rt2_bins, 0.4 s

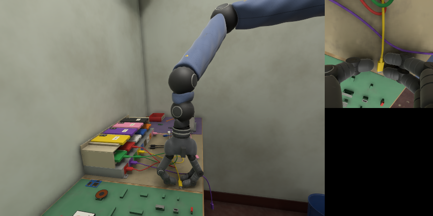R 702 57 807, 3 10 -99, -83 -55 -8, 17, tips 0 -20 159, 15 19 160, -15 19 160. Base. Camera 495 499 1200, 49 -84 -23, -87 -49 -5

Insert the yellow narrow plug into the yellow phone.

0 128 128 125 128 127 129 226 128 128 128 128 128 128 128 128 128 128 128 128
